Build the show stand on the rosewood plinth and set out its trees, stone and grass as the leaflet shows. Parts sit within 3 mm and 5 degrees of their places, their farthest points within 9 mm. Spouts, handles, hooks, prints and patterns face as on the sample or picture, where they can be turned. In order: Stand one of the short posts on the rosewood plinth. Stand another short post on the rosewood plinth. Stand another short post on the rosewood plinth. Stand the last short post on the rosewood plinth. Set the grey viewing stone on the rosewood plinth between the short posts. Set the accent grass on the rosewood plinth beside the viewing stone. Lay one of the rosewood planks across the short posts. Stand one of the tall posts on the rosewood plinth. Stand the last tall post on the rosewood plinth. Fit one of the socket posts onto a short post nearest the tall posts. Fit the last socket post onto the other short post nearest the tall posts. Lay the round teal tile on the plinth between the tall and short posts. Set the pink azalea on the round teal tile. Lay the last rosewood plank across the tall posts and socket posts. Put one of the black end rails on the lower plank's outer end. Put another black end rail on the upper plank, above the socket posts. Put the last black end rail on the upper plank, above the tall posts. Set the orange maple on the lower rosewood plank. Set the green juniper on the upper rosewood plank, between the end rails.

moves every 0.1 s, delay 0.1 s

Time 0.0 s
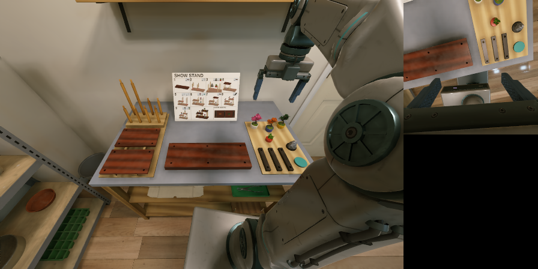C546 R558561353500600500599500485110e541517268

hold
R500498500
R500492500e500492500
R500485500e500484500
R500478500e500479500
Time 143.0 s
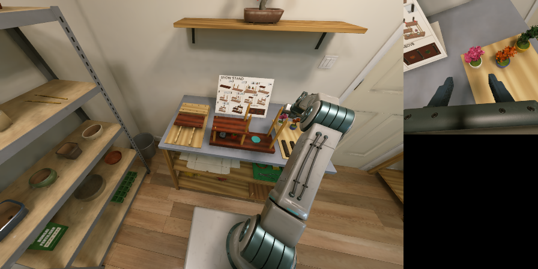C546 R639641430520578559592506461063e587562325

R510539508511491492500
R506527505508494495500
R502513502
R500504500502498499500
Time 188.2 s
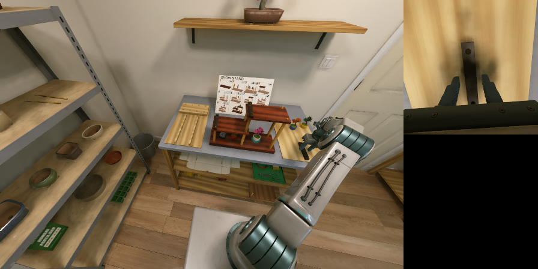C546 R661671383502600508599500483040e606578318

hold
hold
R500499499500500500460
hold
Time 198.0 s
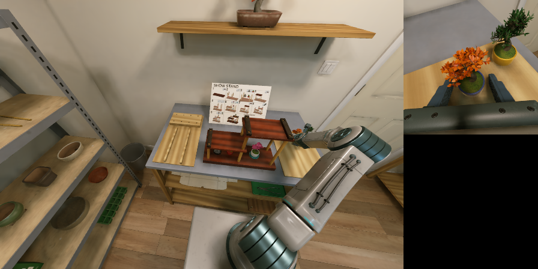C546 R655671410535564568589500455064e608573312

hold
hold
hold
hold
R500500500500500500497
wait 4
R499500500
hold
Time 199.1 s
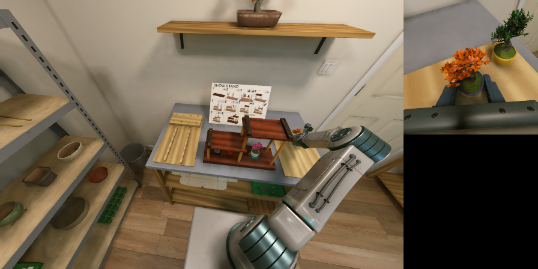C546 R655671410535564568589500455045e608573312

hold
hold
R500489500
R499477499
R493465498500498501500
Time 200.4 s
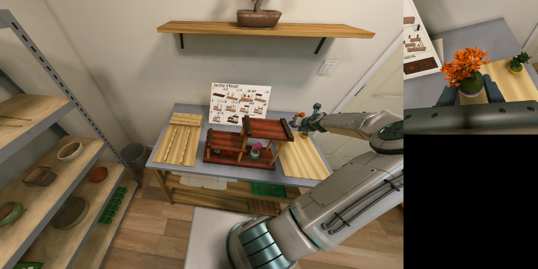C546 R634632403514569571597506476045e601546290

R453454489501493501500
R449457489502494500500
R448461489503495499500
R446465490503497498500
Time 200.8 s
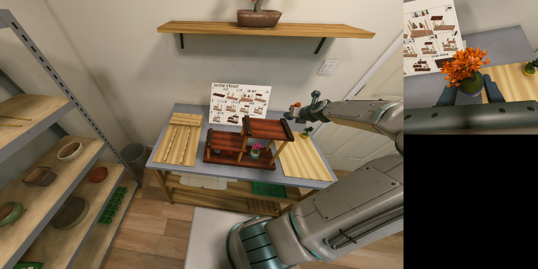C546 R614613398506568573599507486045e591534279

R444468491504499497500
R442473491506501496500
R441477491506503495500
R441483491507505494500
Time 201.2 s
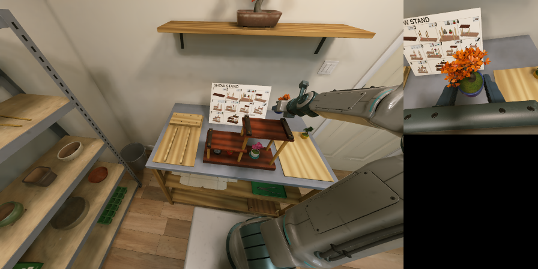C546 R591599394507563577599503488045e572523271

R439487492507506494500
R439494490507507494500
R440499489506507494500
R439506487504508496500
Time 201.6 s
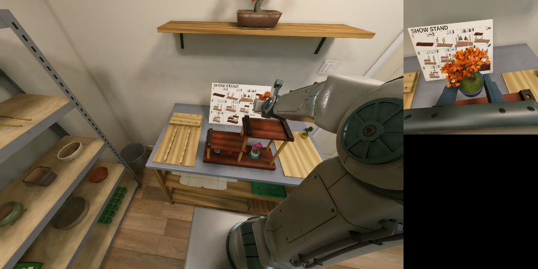C546 R567594390520554582598496479045e539517268

R443514484502509498500
R448526482499509500500
R454536480496509503500
R463546478494509506500
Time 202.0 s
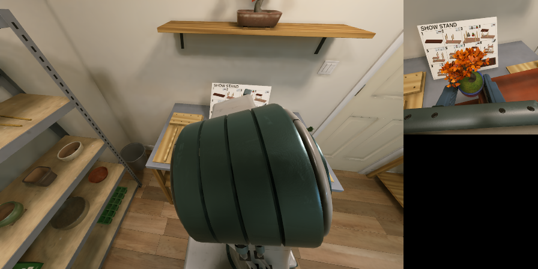C546 R543600383532550580594493466045e501524265

R471552478492508507500
R483551484492507507500
R492546492493505507500
R500535502
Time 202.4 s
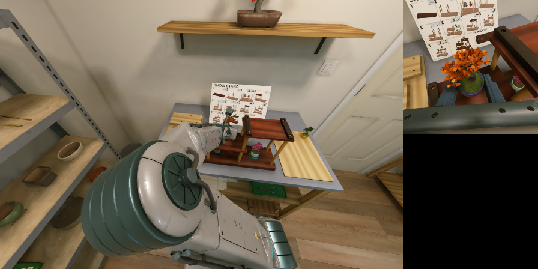C546 R531620375537560571589497455045e482535266

R504524508
R503512507
hold
hold
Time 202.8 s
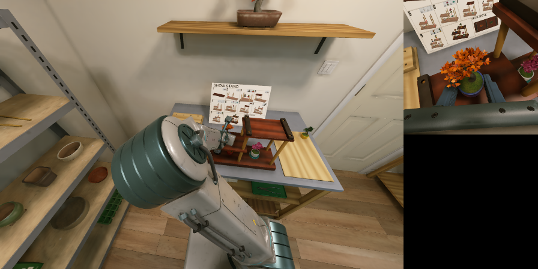C546 R532632376536564568588499453045e484535276

hold
hold
hold
hold
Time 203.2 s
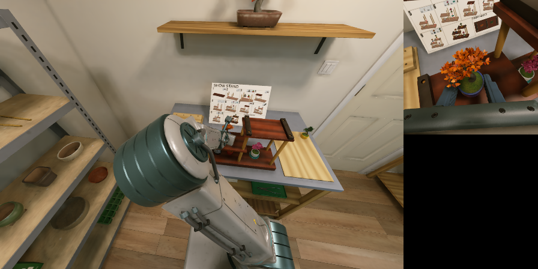C546 R532632376536564568589499454045e485535276

R501499500
hold
R502500500
hold
hold
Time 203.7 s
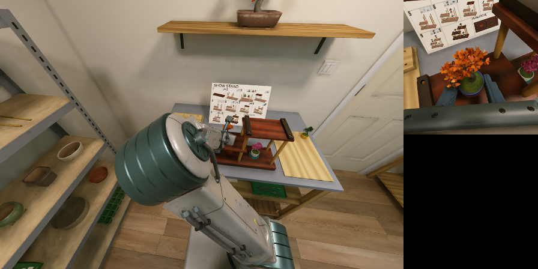C546 R532632376536564568589499454045e485535276

R500506500499500500500
R500512500
R500512501
R500509500
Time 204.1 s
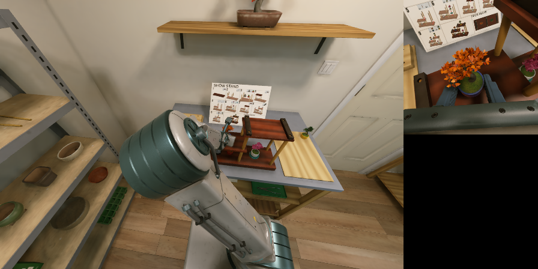C546 R532635376536564567589499454045e485535278

hold
R500502500
hold
hold
R500500500500500500500
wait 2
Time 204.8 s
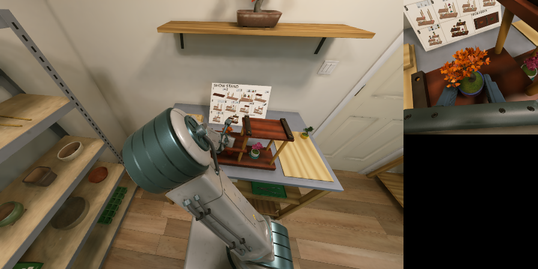C546 R532636376536564568589499454045e485536280

hold
R500500500500500500515
hold
hold
hold
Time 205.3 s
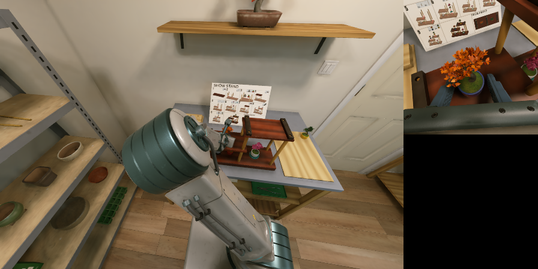C546 R532636376536564568589499454060e485536280

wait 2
R496494492
R493486483499500501500
R491478473497500502500
R496476467495499503500
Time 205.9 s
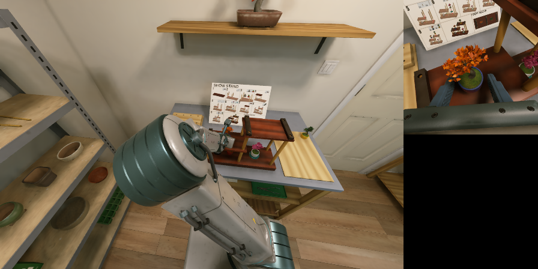C546 R531633373536564567589499454060e484535274

R512483463489497506500
R532493461482495509500
R547501464479494511500
R552505466480494511504
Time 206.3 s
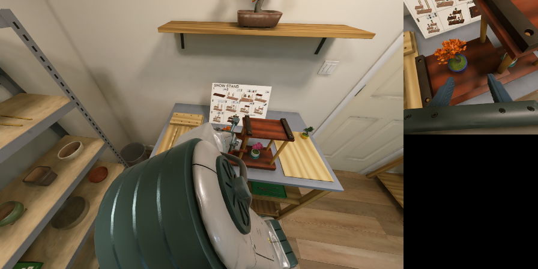C546 R535626358527577558590500457060e497526260

R555507469483495509500
R558508473486496507500
R561508480490496504500
R562509485494497503500
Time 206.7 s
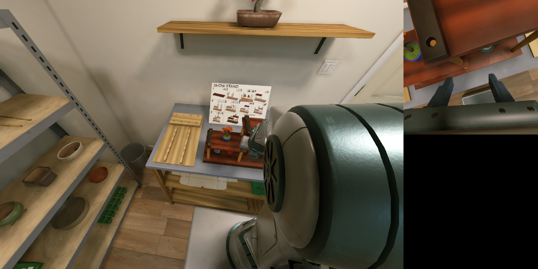C546 R556629345511592538593503464064e524517262

R563510489497498502500
R564511492
R564512497501499499500
R563514501504499498500e558509505
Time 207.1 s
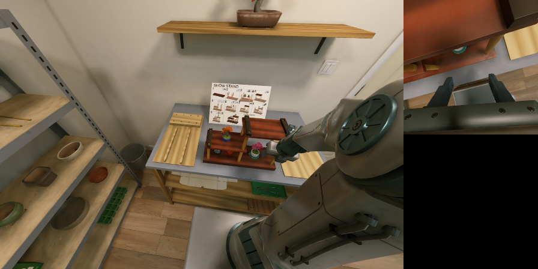C546 R582633341506594533595505468064e545517268

R563514506505500497500
R562514511506501497500
R560515518507501496500
R559516523508502496500
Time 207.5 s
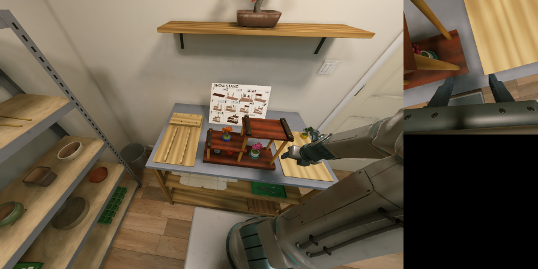C546 R607639343508592539595505469064e569522270

R557515529508503496500
R554515534508504495500
R551514539509505495500
R548514542509506495500
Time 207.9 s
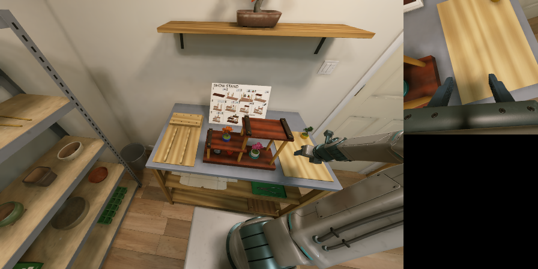C546 R631646354514587548594503467064e590533274

R546514546509506494500
R543514549510506494500
R540513552510507494500
R538512552510507494500
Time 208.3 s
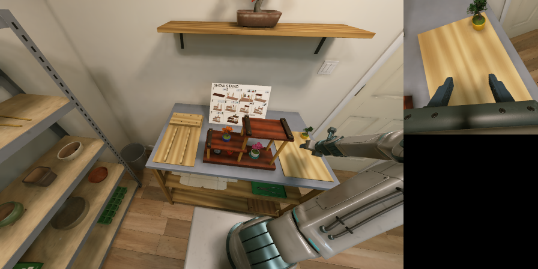C546 R651652373524579557592501460064e604546284

R533510553509507494500
R529509550509507495500
R522507540507506496500
R514504528505504497500
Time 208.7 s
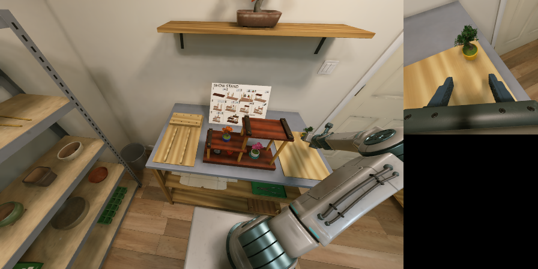C546 R666658394535569563587500451064e610562299

R506500516503502498500
hold
hold
hold
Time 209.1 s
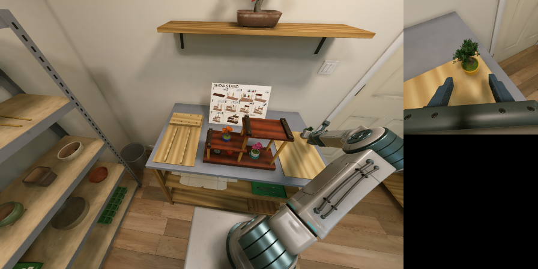C546 R670659401539565565585500448064e610567304

R500499500
R501500501
R504505506
R507511513
R511517519501500500500
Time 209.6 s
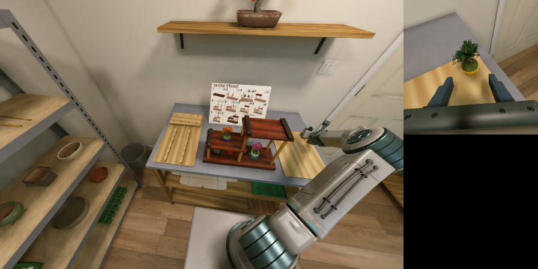C546 R670660402540565565585500448064e611568305

R512520522
R512519519
R509514516
R507511512
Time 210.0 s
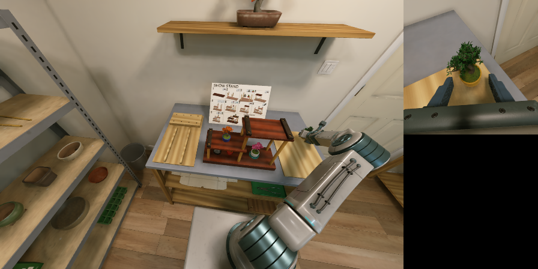C546 R675667411539565565586500448064e612580312

R506509510
R504506506
hold
hold
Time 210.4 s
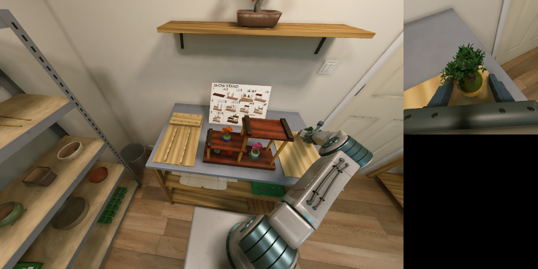C546 R678671415539565565586500448064e612587316

R499500500500500500479
hold
hold
R500500500500500500497
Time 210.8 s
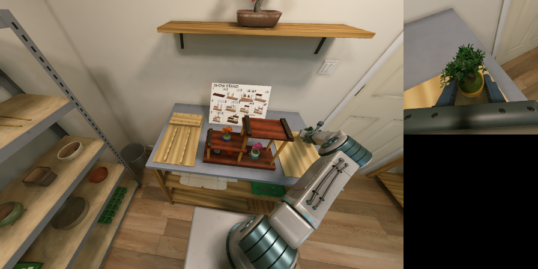C546 R678671415539564565586500448045e612587316

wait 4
R499500500
hold
hold
hold
R500490500
R498479499
R492468496502501500500
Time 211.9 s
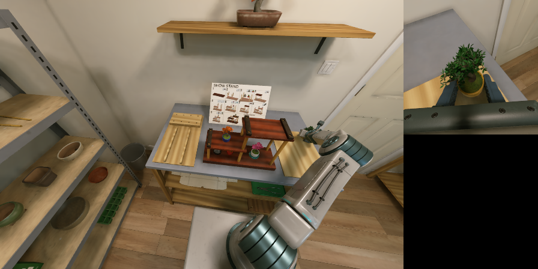C546 R677669415539565565585500448045e611586316

R484465493504501501500
R474461487506502502500
R465459482506502503500
R459457481506501504500
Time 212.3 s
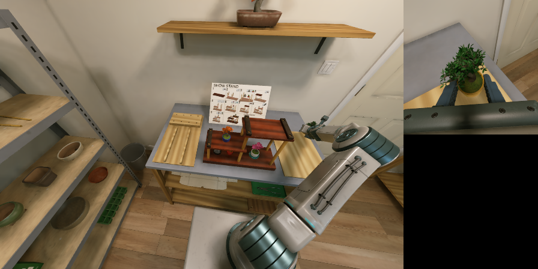C546 R669654411540561568584505446045e609571310

R459458480505501506500
R459458479503500507500
R459458479501500507500
R459458479500499508500
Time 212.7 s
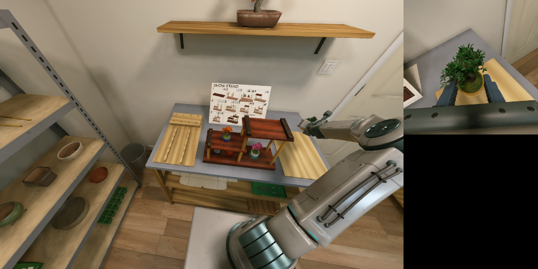C546 R652636402536560572583515446045e603552297

R459459478499498509500
R459459477498498509500
R459459477497497509500
R458460478496497509500
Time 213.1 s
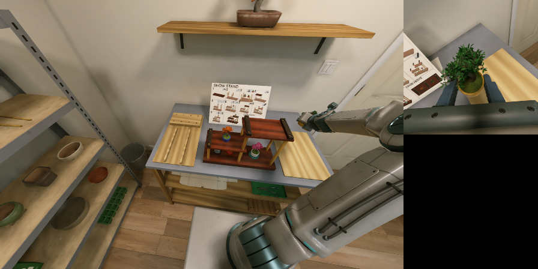C546 R635619392527565571581524447045e590535285

R458462476495497509500
R454464477495497507500
R451467477496497503500
R449473478497498499500
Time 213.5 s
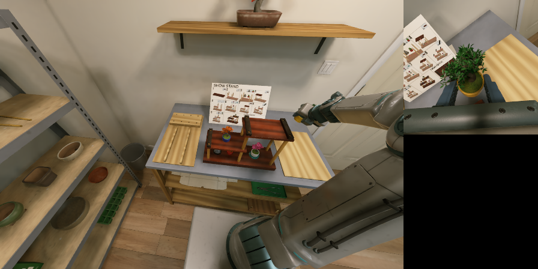C546 R616604382517572567581529448045e572523275

R448478478497499496500
R445483480498499493500
R444488481499500489500
R445495483499500486500
